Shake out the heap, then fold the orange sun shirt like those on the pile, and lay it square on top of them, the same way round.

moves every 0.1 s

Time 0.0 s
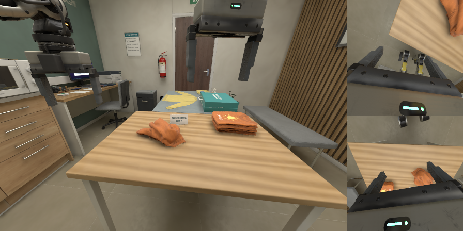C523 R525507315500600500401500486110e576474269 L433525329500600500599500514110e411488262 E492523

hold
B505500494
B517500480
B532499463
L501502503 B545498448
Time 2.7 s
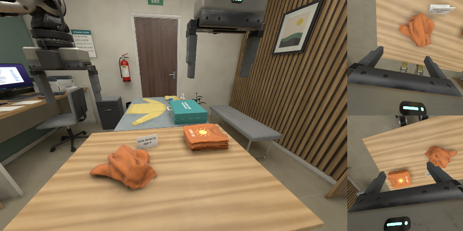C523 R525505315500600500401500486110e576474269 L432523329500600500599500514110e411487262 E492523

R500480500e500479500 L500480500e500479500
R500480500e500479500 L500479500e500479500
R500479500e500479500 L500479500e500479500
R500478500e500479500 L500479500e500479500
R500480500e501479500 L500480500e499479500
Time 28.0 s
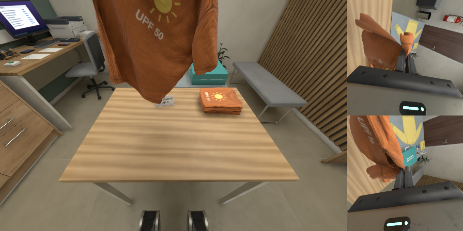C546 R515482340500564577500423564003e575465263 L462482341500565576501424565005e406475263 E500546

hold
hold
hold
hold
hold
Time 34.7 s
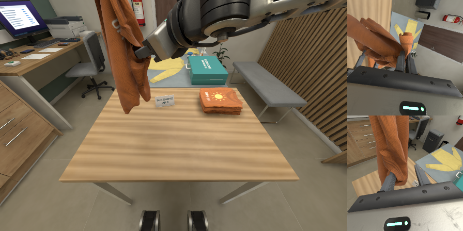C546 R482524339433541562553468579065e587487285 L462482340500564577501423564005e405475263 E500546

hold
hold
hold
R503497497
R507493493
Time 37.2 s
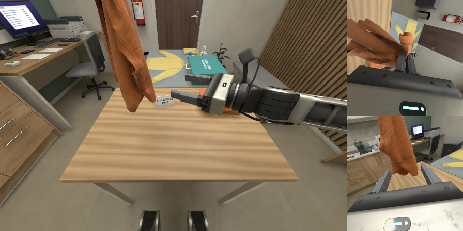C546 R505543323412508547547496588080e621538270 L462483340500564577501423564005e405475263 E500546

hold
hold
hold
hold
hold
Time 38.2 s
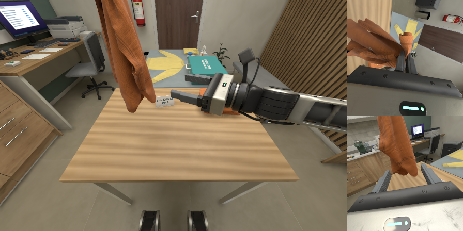C546 R505543323412508547547496588080e621538270 L462483340500564577501423564005e405475263 E500546

hold
hold
hold
hold
hold
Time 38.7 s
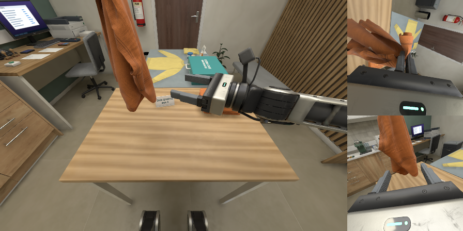C546 R505543323412508547547496588080e621538270 L462483340500564577501423564005e405475263 E500546

hold
hold
hold
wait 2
R499501500501500501470 L500500500499498499500
R497502501501500502500 L500500501499495499500
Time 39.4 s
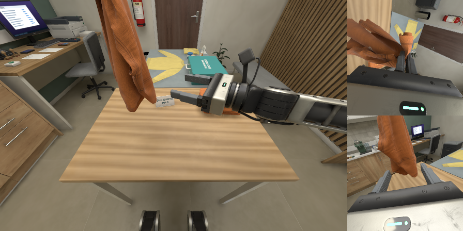C546 R505543323412507547547496588066e621539270 L462483340500565576500424565005e406475263 E500546

R496505503501501502500 L500500501498493499500
R495506504501502503500 L499499500498491499500
R494507503502501504500 L499499500497489499500
R494507504502501505500 L499500500497488499500
R494507504502502505500 L500500500497488498500e517491500
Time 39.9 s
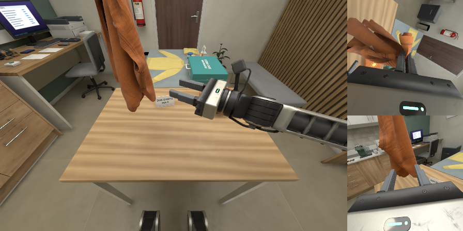C546 R502546325413500549549497587050e617553270 L462483341488568572487427567005e412471264 E500546

R493507504502502504500 L499500500497488498500
R493507504502502504500 L499500500497488498500
R494507504502502505500 L500500500497488499500
R494508504502502505500 L500501500496488499500
R494507504502502504500 L500500500496489498500
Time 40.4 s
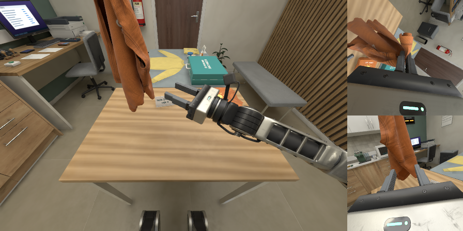C546 R499550327415491552552498585050e609570267 L462482341475573563470432567005e421468266 E500546

R494507504502502504500 L500500500497489498500
R494508504502501504500 L500500499497488498500
R494508504502501505500 L500500499497488499500
R494507504502502505500 L500500500496488499500
R493507504502502504500 L500500500496488498500
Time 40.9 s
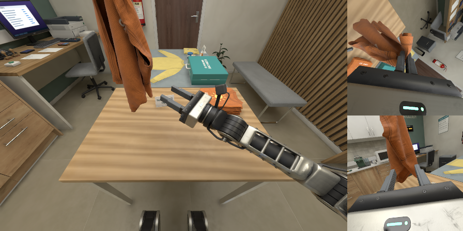C546 R496554329417483554555499584050e600582263 L461482340466577554456437563005e430467269 E500546

R494507504502502504500 L500500499497488498500
R494507504502502504500 L500500499497489499500
R495507503502502504500 L500500499497490499500
R496505502502501503500 L501500499498492499500
R497503501501500502500 L500500500499495499500
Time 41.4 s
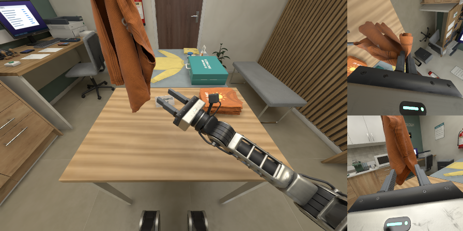C546 R493558331421475556558500582050e593589259 L462482340458581540441442556005e437467272 E500546

L500500500
R499501500 L500500500500499500500
hold
hold
hold
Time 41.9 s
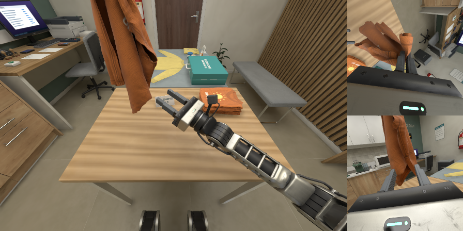C546 R492558331421474556558500582050e592590259 L462482340457582539440442555005e438467272 E500546

hold
hold
hold
hold
hold
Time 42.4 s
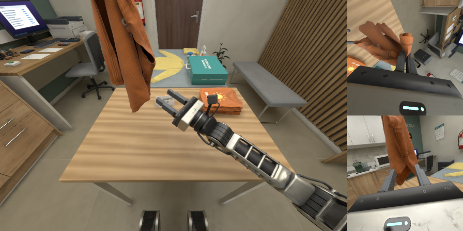C546 R492558331421474556558500582050e592590259 L462482340457582539440442555005e438467272 E500546

hold
hold
hold
hold
hold
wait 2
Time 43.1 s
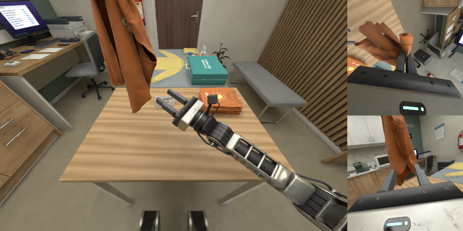C546 R492558331421474556558500582050e592590259 L462482340457582539440442555005e438467272 E500546

hold
hold
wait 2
R498498503500500500486
R494496506
R490494509
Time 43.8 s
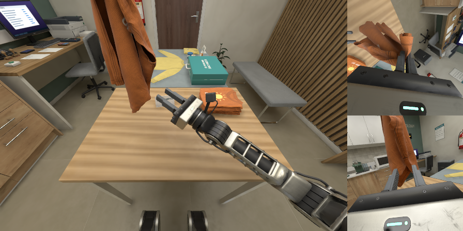C546 R490557333421474556557500582036e591590260 L462482340457582539440442555005e438467272 E500546

R487493511
R485492513e480503513
R483491514e477504513
R482492514e478502514
R482493514e479500514
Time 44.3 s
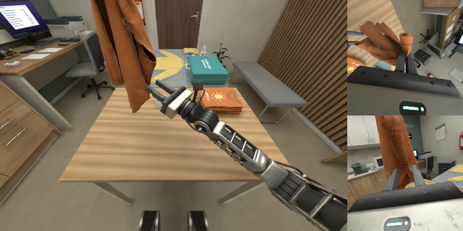C546 R482553340421474555557500582036e581590268 L462482340457582539440442555005e438467272 E500546

R483494513e479500511
R484495511e480500509
R487496509e484500507
R491498506500501500500e489500505
R496499503e494500502
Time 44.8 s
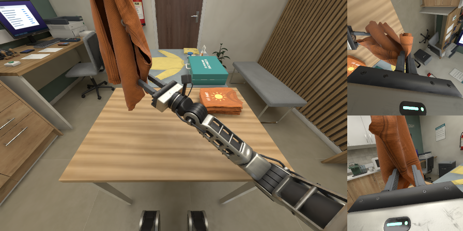C546 R475551345421474556558500582036e572590273 L462482340457582539440442555005e438467272 E500546

Re498500500
hold
R500500500
hold
hold
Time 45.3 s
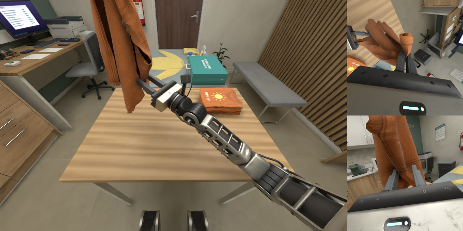C546 R475551345421474556558500581036e572590273 L462483340457582539440442555005e438467272 E500546

hold
hold
hold
hold
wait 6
R495497504500500500464
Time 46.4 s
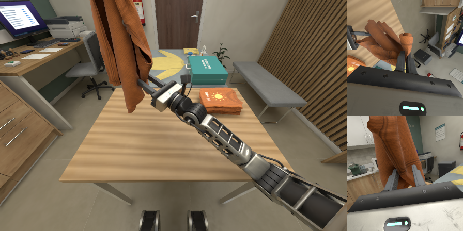C546 R475550345421474556558500581036e572590273 L462483340457582539440442555005e438467272 E500546

R490494507e487499506
R492495506e488500504
hold
hold
hold
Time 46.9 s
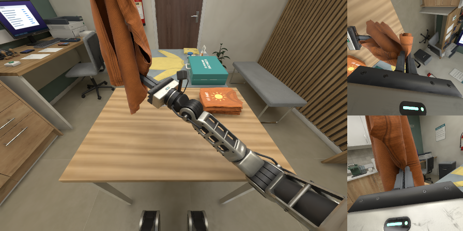C546 R472549347421474556558500582003e568590274 L462482340457582539440442555005e438467272 E500546

hold
hold
hold
hold
hold
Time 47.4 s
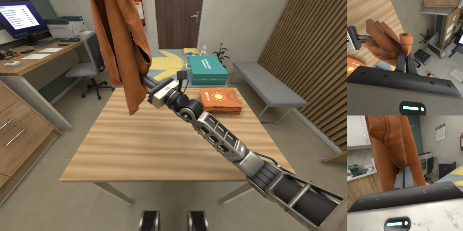C546 R472549347421474556558500582003e568590274 L462482340457582539440442555005e438467272 E500546

hold
hold
hold
hold
hold
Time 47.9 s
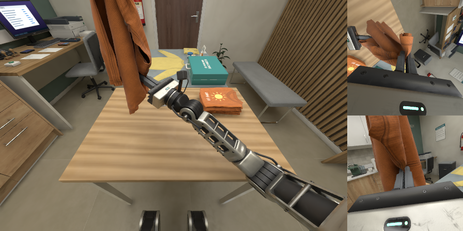C546 R472549347421474556558500582003e568590274 L462482340457582539440442555005e438467272 E500546

hold
hold
hold
hold
R504499499499500498500 L500500500500501500500
R510497499499501494500 L499500500500503500500
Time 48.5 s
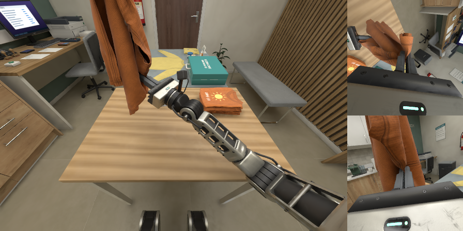C546 R473549347421475556558500582003e568590274 L462483340458582539440442555005e438467272 E500546

R517494499499502490500 L499500500501505500500
R522492499498503488500 L499500501502506501500
R525490498498503486500 L499500501502507501500
R527490498498503484500 L499500501502507501500
R527488499498503483500 L499500502502508501500
